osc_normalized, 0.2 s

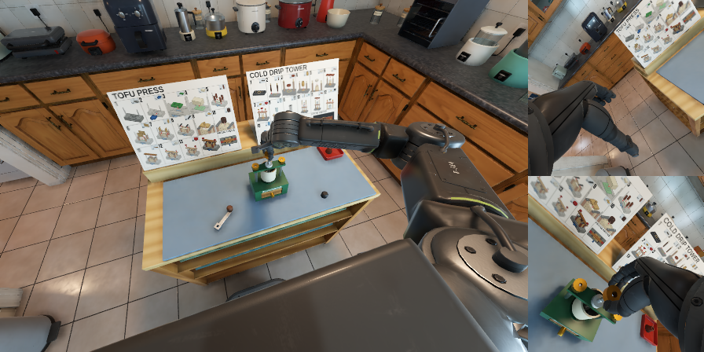R 517 -157 1013, 1 -1 -100, 100 1 0, 24, tips 12 19 104, 20 54 106, 5 57 105, -9 36 47, -18 35 43. L 325 489 1186, 0 0 -100, -100 0 0, 81, tips 13 10 103, 18 -89 104, 3 -89 105, -11 -90 102, -24 -88 86. Base. Head -17 54. Camera 122 -20 1465, 56 -17 -81, -29 -96 0

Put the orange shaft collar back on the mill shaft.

[0.001, -0.001, -0.082, 0.000, 0.000, 0.000, 0.77, 0.000, 0.000, 0.000, 0.000, 0.000, 0.000, 0.000, 0.000, 0.000, 0.000, 0.000, 0.000, 0.000, 0.000, 0.000, 0.000, 0.000, 0.000, 0.000, 0.000, 0.000, -1.00, 0.000, 0.000, 0.000, 0.000, 0.000, 0.000, 0.000, 0.000, 0.000, 0.000, 0.000, 0.000, 0.000, 0.000, 0.000, 0.000, 0.000, 0.000, 0.000, 0.000]
